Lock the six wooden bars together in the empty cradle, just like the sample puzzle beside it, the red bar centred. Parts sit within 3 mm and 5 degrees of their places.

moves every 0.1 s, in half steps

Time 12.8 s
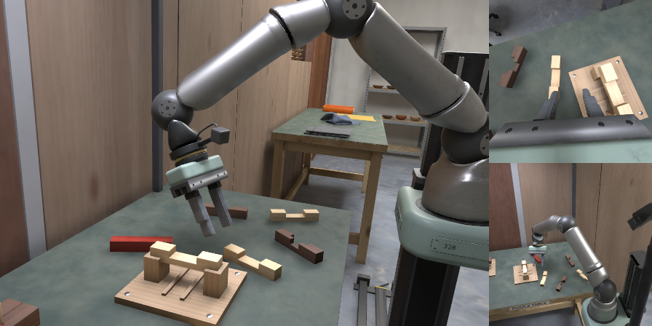C515 R493576409545584470445500417044e543475433

R537538554474520461500
R526534541481514475500
R515526525489508484500
R509514512
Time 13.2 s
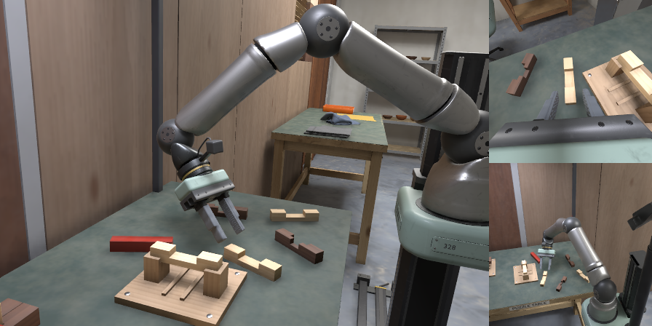C515 R498582417555571456437500422044e537484444

hold
R500500500500500500500
hold
R500504500
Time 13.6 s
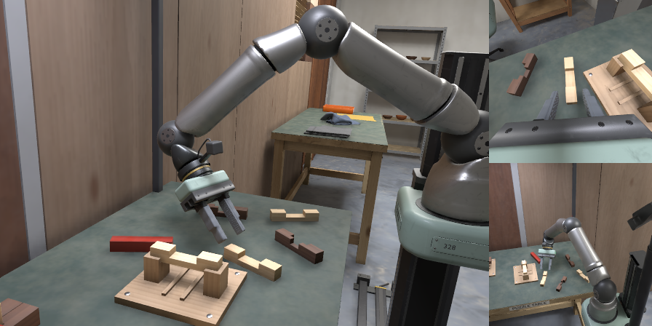C515 R498582417555571455437500422044e536484444

R500520498
R500534500
R500540500
R500534500
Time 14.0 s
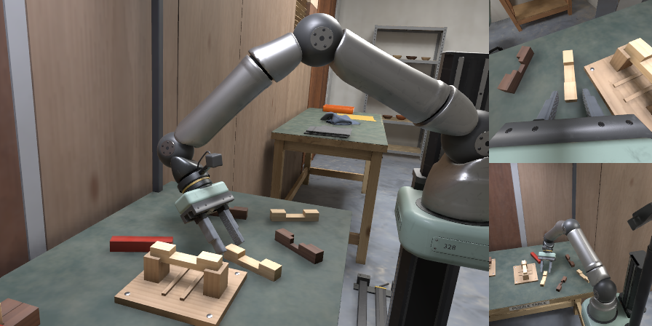C515 R498590417555570455437500422044e534488444

R500522500
hold
hold
hold
R500500500500500500460
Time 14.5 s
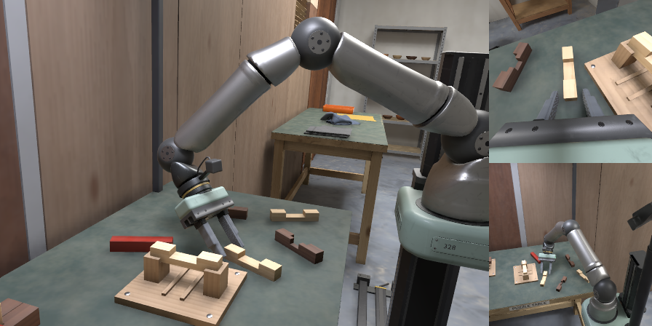C515 R498591417555571455437500422044e534490444

R500500500500500500460
R500500500500500500476
hold
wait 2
R500480500
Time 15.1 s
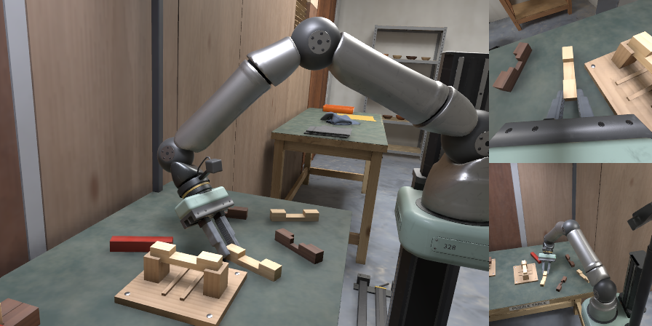C515 R498591417555571455437500422022e534490444

R500454498500500502500
R496428496506508508500
R492414496517518515500
R488420497531532531500
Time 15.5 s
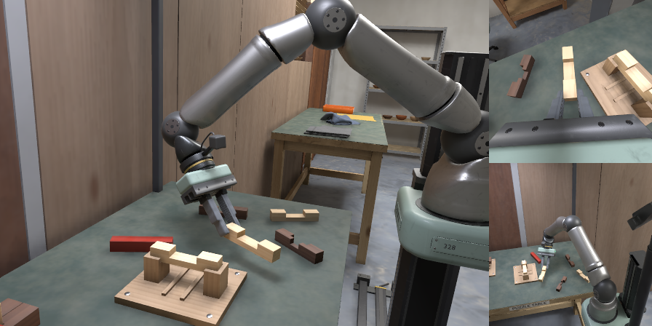C515 R497577417547577457432500427022e541477442

R482438497548546540500
R482448501558554541500
R482454503562554537500
R484456503567554529500
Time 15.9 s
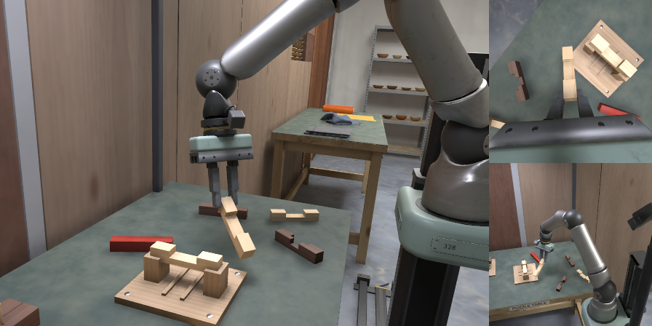C515 R494565417509598483409501458022e563456428

R484456501571556521500
R486454497573554515500e527516393
R486452493574554506500
R483456483574554498500
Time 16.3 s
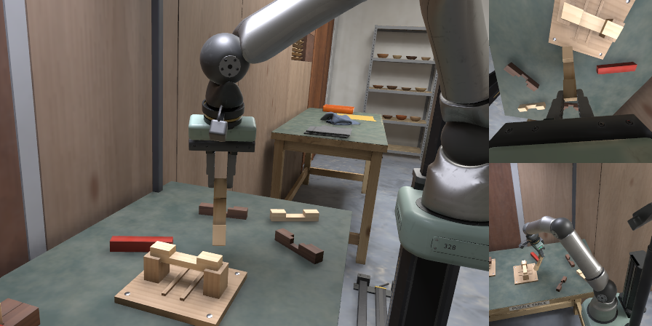C515 R491555416501594534400501499022e570458406

R482466465572552493500
R475492445556540491500
R471520431536526492500
R477536445518512495500
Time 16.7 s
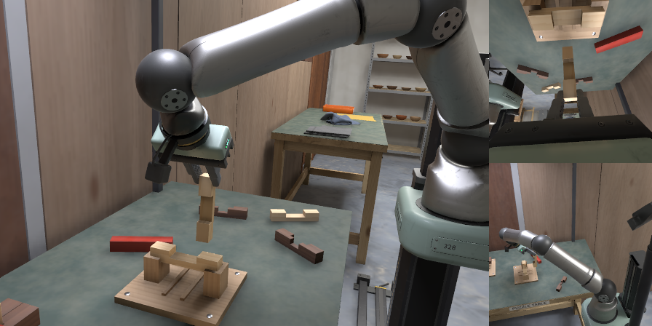C515 R485552405520573565405500530022e558482387

R486538467506504496500
R495522486
hold
hold
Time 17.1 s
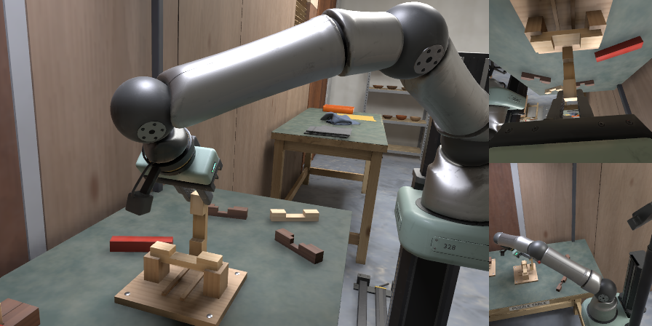C515 R484557401523571567405500532022e554490385

R500500500
R498502498
R498512492
R495524488
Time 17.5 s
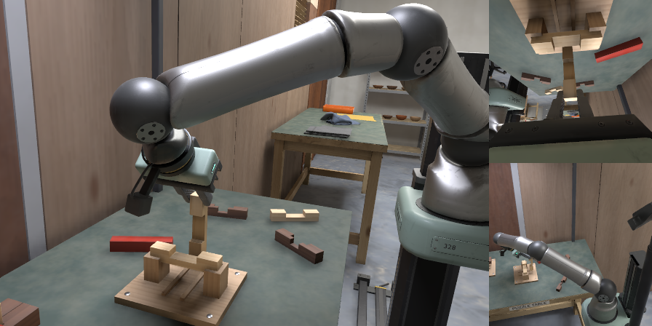C515 R483558400523571567405500531022e554491385

R495526486
R495522486
R497516488
R495510488
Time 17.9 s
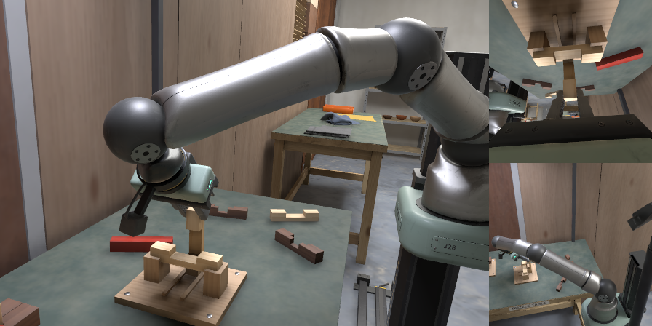C515 R482563397523571567405500532022e552495384

R495504486
R495502484
R495500484
R495500484
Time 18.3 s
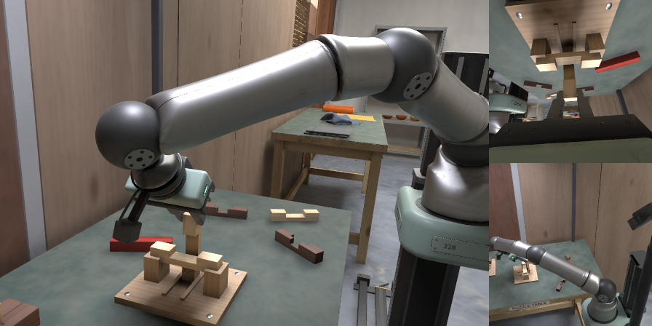C515 R481563394522571567405500531022e551499383

R498500490
hold
R500500500
hold
R500500500500500500521
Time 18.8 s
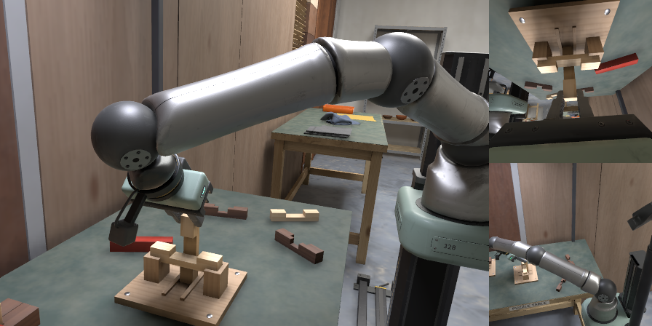C515 R481563393522571567405500531022e550500383

hold
hold
hold
R500498500
R500482500
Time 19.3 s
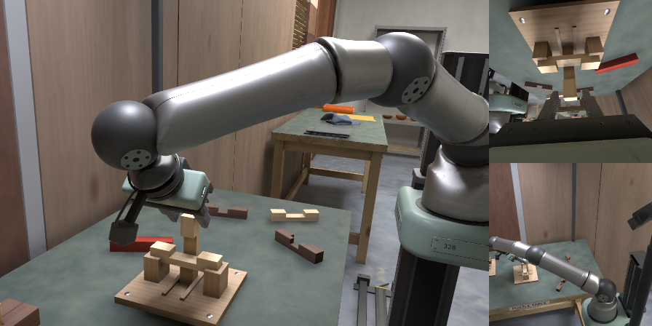C515 R481563392522571567405500531043e550500383

R500464504498498500500
R507458524490486504500
R518464547480472507500
R529484563470462505500
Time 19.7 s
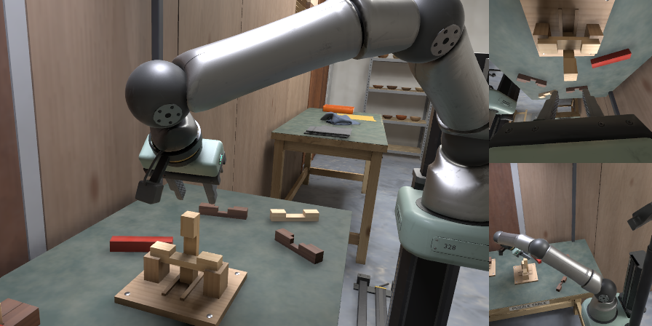C515 R484555400511578561402500517043e558484385

R531508571462454502500
R535522572458446500500
R537526570454440496500
R537530566451438490500
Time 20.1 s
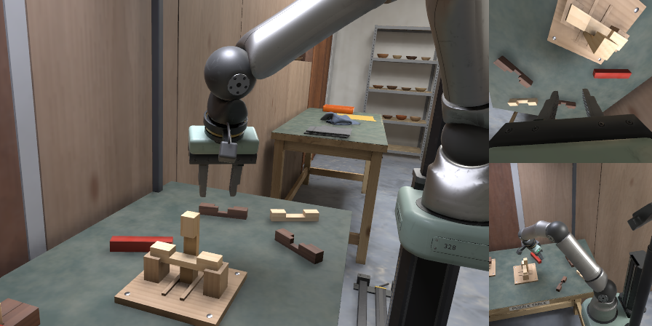C515 R491560415492594532403501475043e571458403

R537530564453438484500
R541528560455438478500
R543528560457436472500
R543528562460436466500
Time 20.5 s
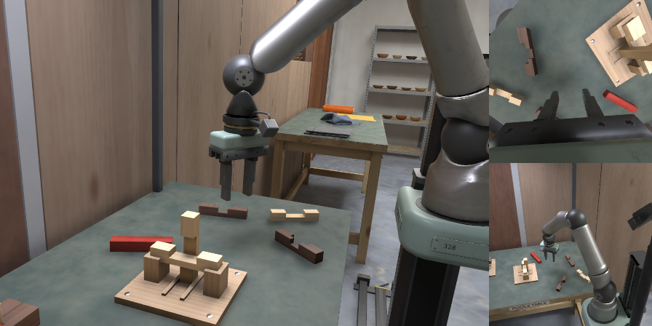C515 R500566429503600498426501433043e570450428

R545530564466436462500e450524586
R547530568470436459500e441538573
R550530574474436457500e437548557
R552532578482438455500
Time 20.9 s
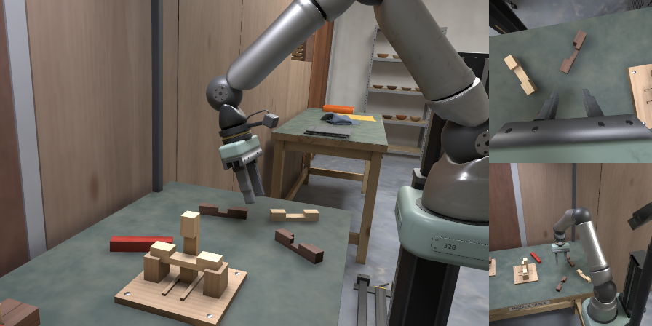C515 R511573444538591487466500406043e558458444

R552534584488440455500
R550534586492446456500
R546534584498452462500
R535532566501464472500
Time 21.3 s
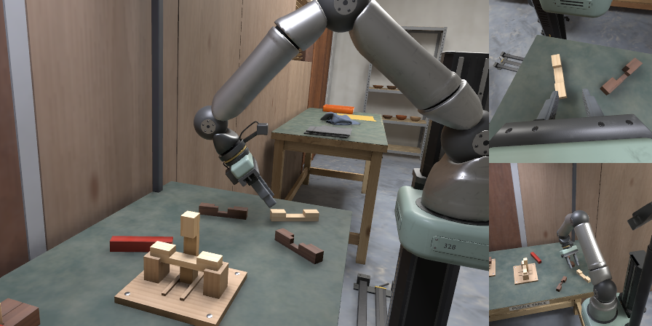C515 R522580462566575503505500400043e546470449

R524524543501478482500
R511514523502488492500
hold
R500500500
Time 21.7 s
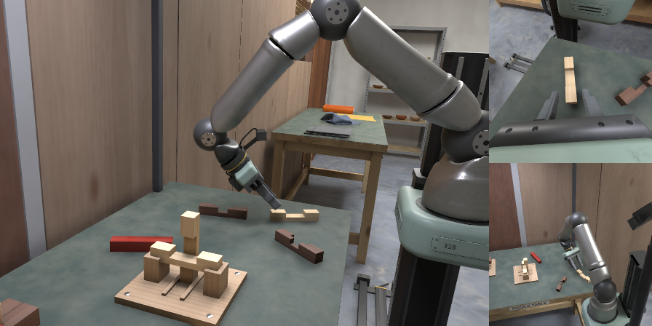C515 R524583467570571509512500401043e543475450

hold
R500502500
R500516500
R500532500
R500538500
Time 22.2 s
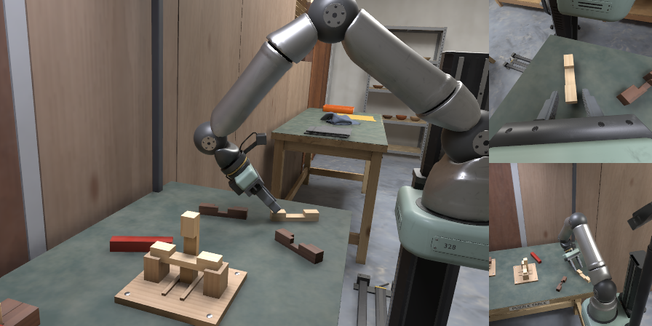C515 R524586467570571509512500401043e541477450

R500538500
R500524500
hold
hold
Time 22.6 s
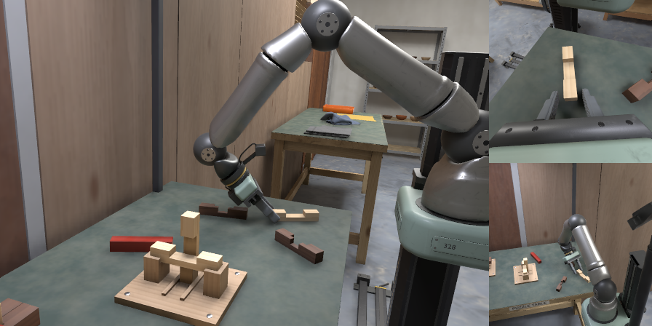C515 R524591467570571509512500401043e539480450

R500500500500500500460
R500500500500500500460
R500500500500500500464
hold
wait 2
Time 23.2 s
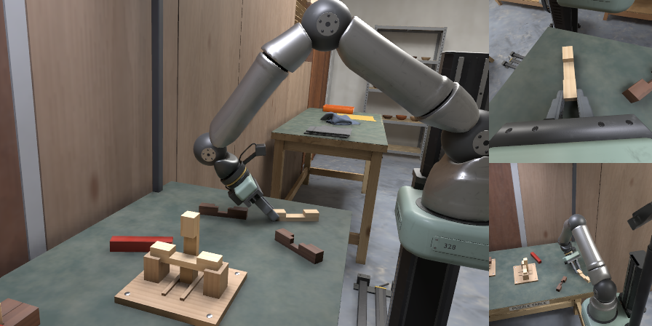C515 R524591467570571509512500401022e539480450

R492484498500498504500
R480466495500494508500
R459452478497488518500e528460491
R438442461493480528500e539448484
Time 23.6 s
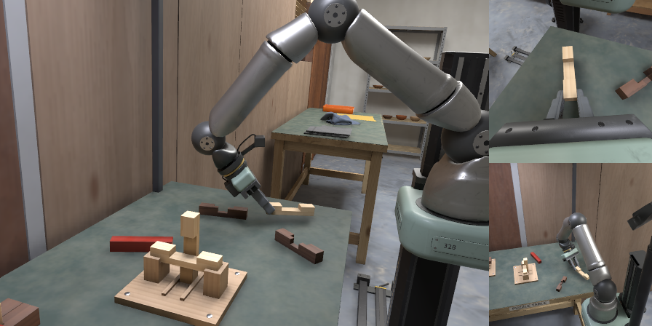C515 R519585464564576511517500401022e543475449

R431438447492472536500e549438476
R429440435488466543500
R431444429482464547500
R432446427476462549500
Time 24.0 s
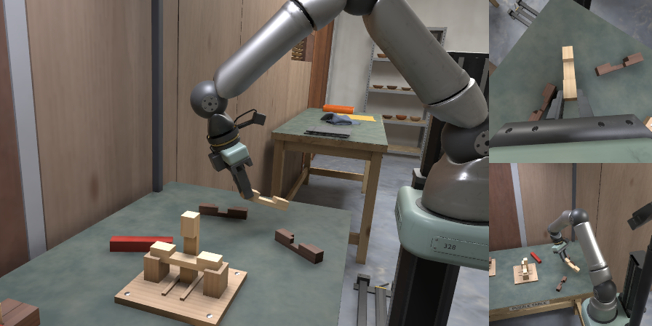C515 R503572451534593515541500409022e555461444

R434446423472462549500
R436446419468460548500
R438448417464460544500
R440448415462460542500
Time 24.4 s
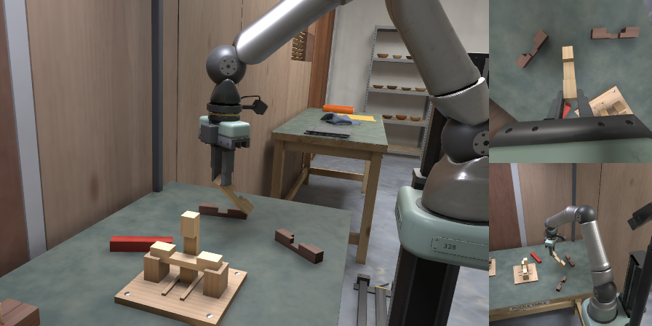C515 R489560433497600496566500425022e566452446

R442450411458460540500
R443450407456462536500e501508556
R443450405455464530500e483522563
R447450400455464526500
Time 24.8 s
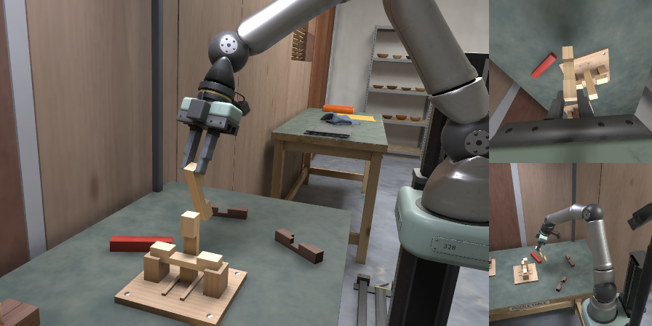C515 R477549413477589462585500448022e567453456

R449454394457468522500
R451462392463472516500
R459482390472480509500
R471508395484490505500
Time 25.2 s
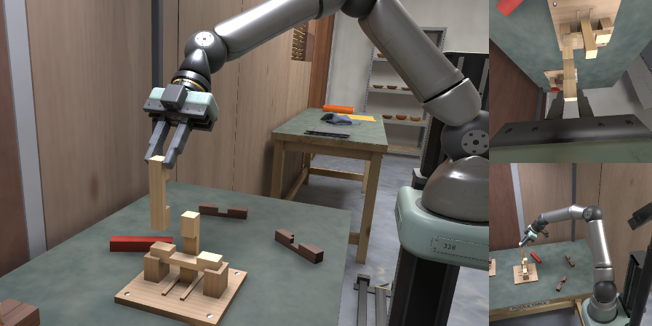C515 R467541389477573436594501467022e556463462

R496546426
R520576463
R528572491
R522548503
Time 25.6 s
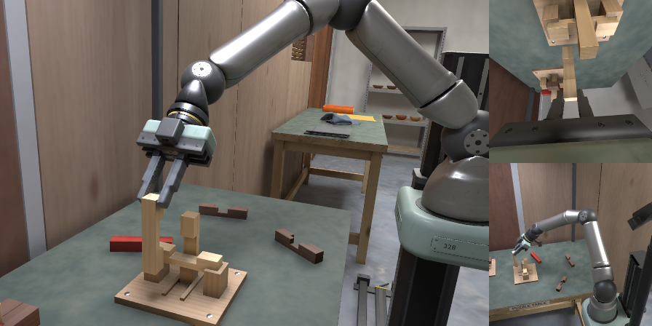C515 R469553379477571433595501468022e550469460

R512524505
hold
hold
hold
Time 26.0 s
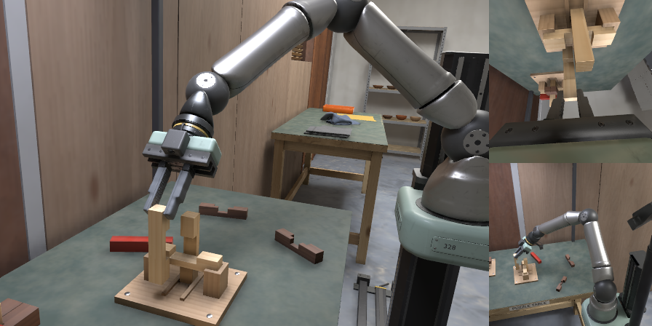C515 R470556379477571433595500468022e549470462

R512506503
R524514505
R530518507498498500500
R528520509
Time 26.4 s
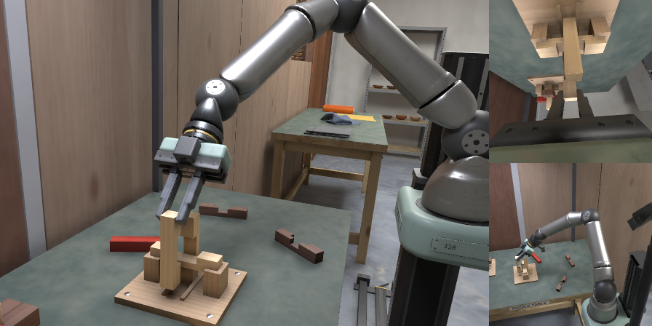C515 R475560380477570433595500469022e550470464

R518518509
R506514506
R502514502
R500512502
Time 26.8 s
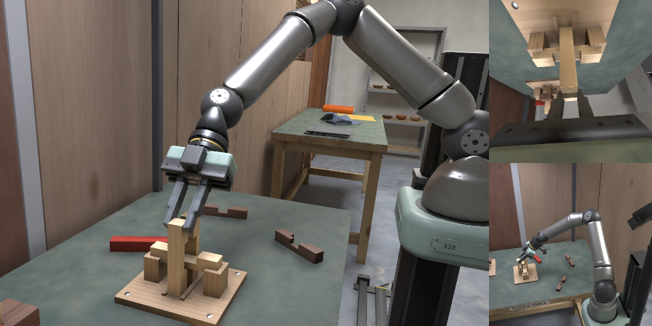C515 R477563381478570433595500469022e550471467

R500508502
hold
hold
R500502500502500500515
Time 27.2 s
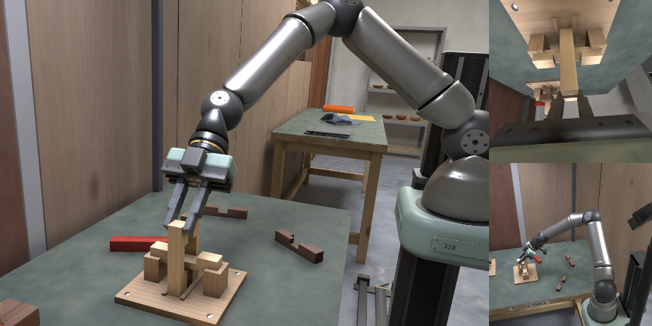C515 R477563382478570432595500469022e550472467

hold
R500500500
hold
R500502500506500498500
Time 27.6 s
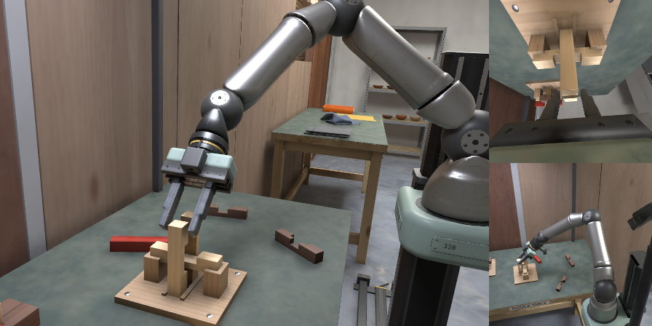C515 R477564382478571433595500469037e550471467

R500504498518500493500
R500506496535500488500e509460403
R502508498553500481500e508466375
R500510500563500479500
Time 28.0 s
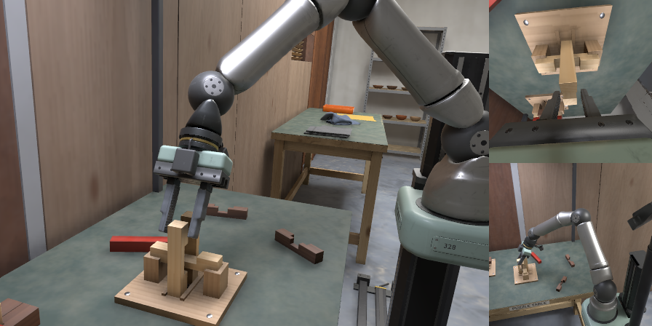C515 R477565381487590458595499469037e551465448

R498510502569500479500
R500506502563500481500
R500504502547502486500
R500502504530502491500
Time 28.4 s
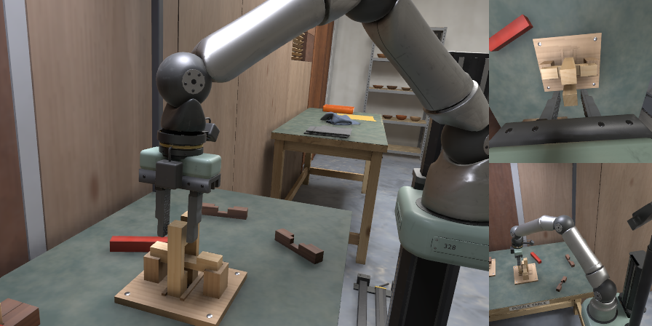C515 R477566382499600497595500469037e550468424

hold
R500502500504500500500
hold
hold
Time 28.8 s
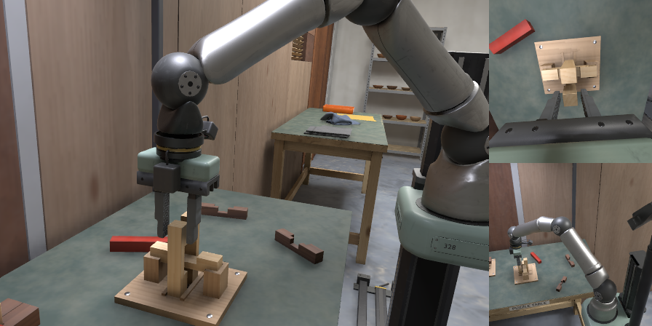C515 R477567382500600500595500469037e549469421

hold
hold
R500502502
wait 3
R500500500500498500462
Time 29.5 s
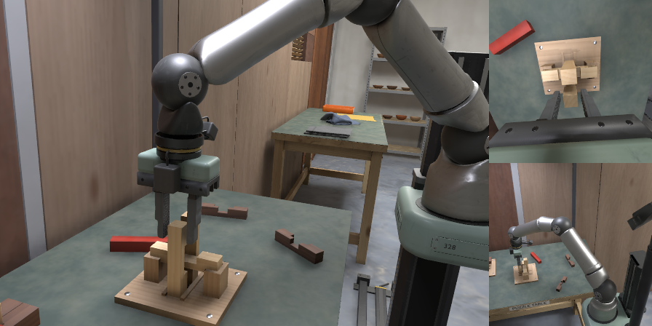C515 R477567382500600500595500469037e549469421

hold
hold
hold
R502500504
R504500510500502500500
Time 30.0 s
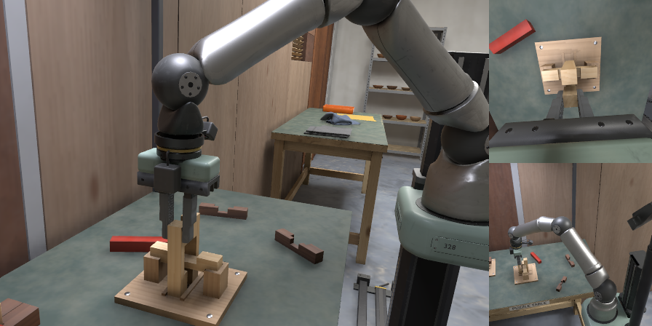C515 R477567382500600500595500469023e549469421

R507500518
R507500520
R505500516
hold
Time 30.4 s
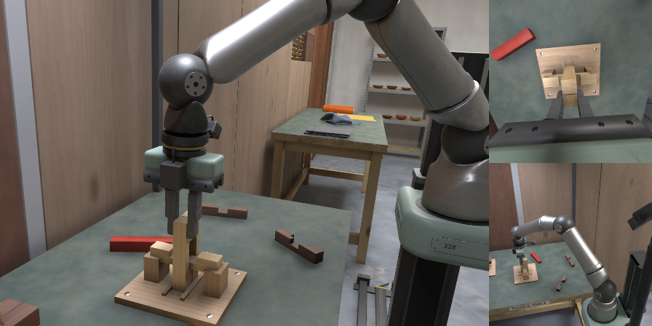C515 R479567386500600500595500469023e551467423

hold
hold
R500500500500500500521
hold
hold
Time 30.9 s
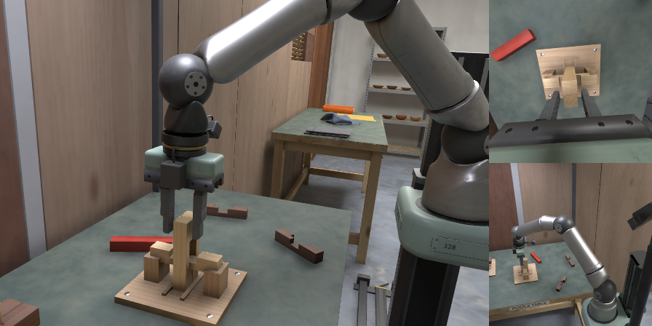C515 R479567386500600500595500469044e551467423

hold
R500492500
R500476500
R500460510500504500500
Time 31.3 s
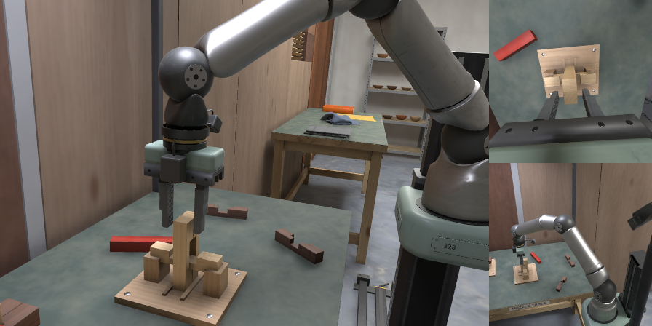C515 R479563386500600500595500468044e551466423

R502450532500512500500
R503456560500522500500
R502476588500532500500
R503496606500542498500
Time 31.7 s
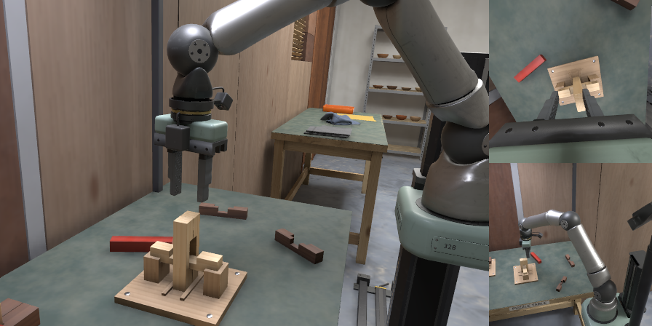C515 R479556402500600500587500450044e556461429

R503508610500548498500
R503516606500550500500
R503522604500552500500
R503524604500554500500
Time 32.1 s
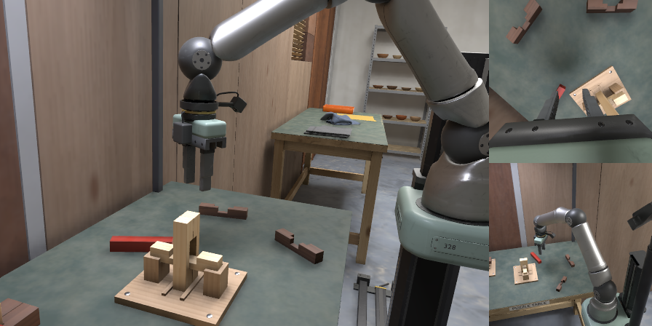C515 R480560425500600500561500421044e558458436

R503526604500556500500e498500534
R505530602500556500500e494506534
R505536602500554500500
R503540598500552500500
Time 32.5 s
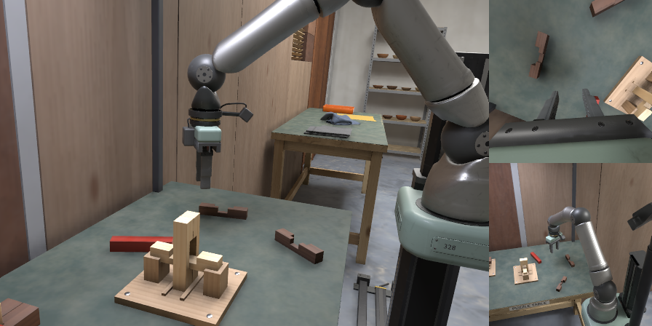C515 R481567448500600499523500403044e557459443

R503544600500550500500
R502550594502544500500
R504556584502536500500
R501556564500528500500
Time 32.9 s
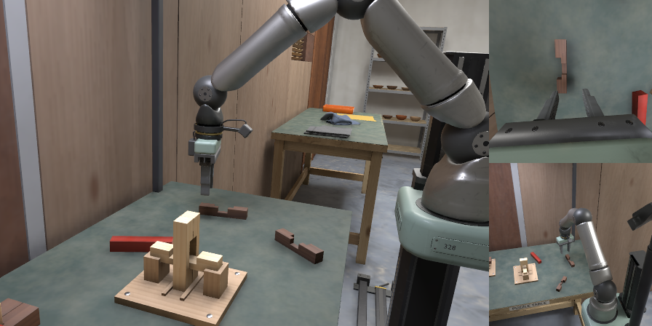C515 R481579468500600500491500400044e552464449

R500546538500518500500
R501530516500510500500
R500514504
hold
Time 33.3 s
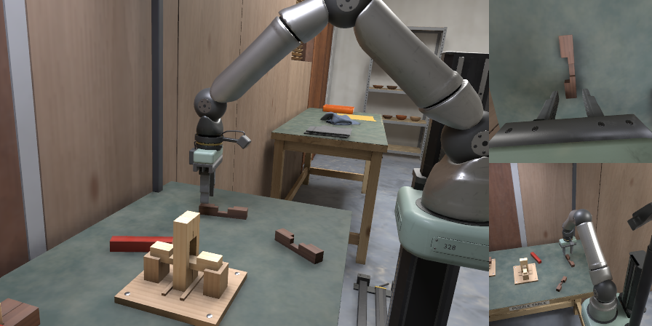C515 R481584471500600500484500401044e549468452

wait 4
R500498498
hold
hold
hold
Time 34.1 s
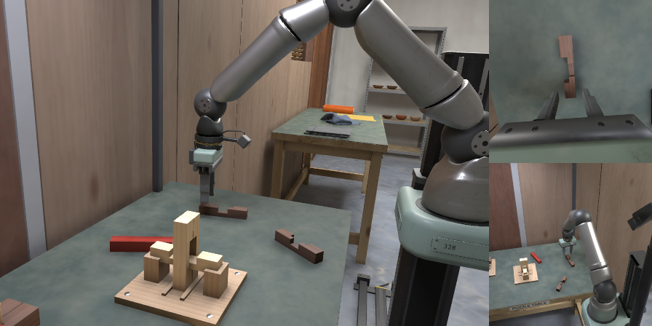C515 R481584471500600500485500401044e549468452

R500518500
R500536500
R500542500
R502536500
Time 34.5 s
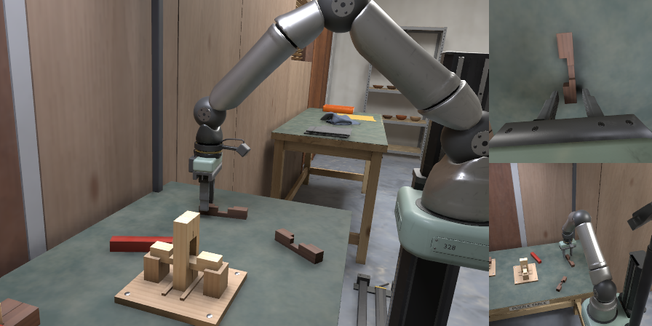C515 R481590471500600500485500401044e546471452

R502520500
hold
R500500500
hold
R500500500500500500460
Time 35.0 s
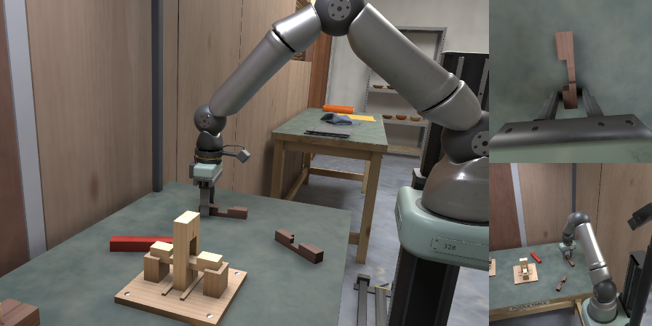C515 R482593471500600500485500401044e545472453

R500500500500500500460
R500500500500500500460
R500500500500500500490
R500500500500500500490
R500500500500500500490
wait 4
